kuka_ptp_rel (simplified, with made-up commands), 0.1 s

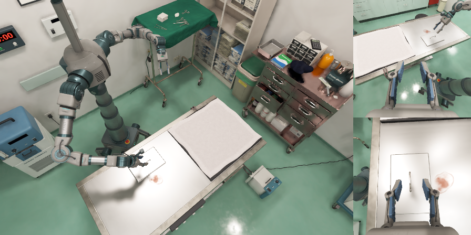R joints 1 64 -21 97 -95 48 -46, 431 -382 107, 37 43 -82, 77 -64 0, 50. L joints 34 64 -29 124 -85 58 -23, 445 180 385, 34 -73 -59, -91 -41 -1, 40. Torso joints 514. Base. Camera 742 -850 1453, -11 53 -84, 98 22 2

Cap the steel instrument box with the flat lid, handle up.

R: PTP_REL {A1 0.80, A2 -1.39, A3 -1.00, A4 -0.71, A5 -1.34, A6 -0.13, A7 0.25}
